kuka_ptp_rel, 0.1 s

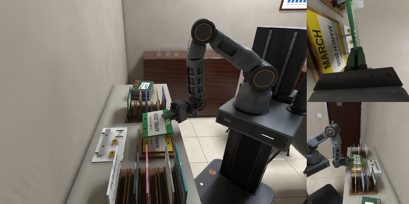R joints 55 50 138 139 88 -91, 385 -250 121, 96 -23 -14, 12 -11 99, 5. Torso joints 546. Base. Camera 908 212 569, -61 -64 -46, -72 70 -1

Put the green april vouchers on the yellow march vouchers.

PTP_REL {A1 0.16, A2 1.38, A3 -0.77, A4 -0.25, A5 0.27, A6 -0.34}
GRIP(0.0)
